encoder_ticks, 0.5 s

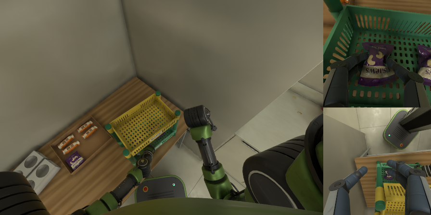R joints -12 -16 136 -35 -97 -130, 365 -225 318, 0 0 -100, -64 77 0, 44, tips 0 -31 146, 12 30 146, -12 30 147. L joints -48 -18 83 -67 -26 -155, 394 87 65, 60 37 -71, 52 -85 0, 43, tips 0 30 146, 12 -28 147, -12 -33 147. Torso joints 831. Base. Camera 98 -10 1021, 50 -7 -86, -14 -99 0
1910,1861,3601,1647,940,573,44,0,-31,146,12,30,146,-12,30,147,1506,1840,2990,1288,1748,279,43,0,30,146,12,-28,147,-12,-33,147,831,0,0,2048

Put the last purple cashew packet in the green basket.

1910,1861,3601,1647,940,573,44,0,-32,146,12,31,147,-12,30,147,1505,1840,2989,1285,1746,282,70,0,44,145,12,-42,147,-12,-43,147,831,0,0,2048
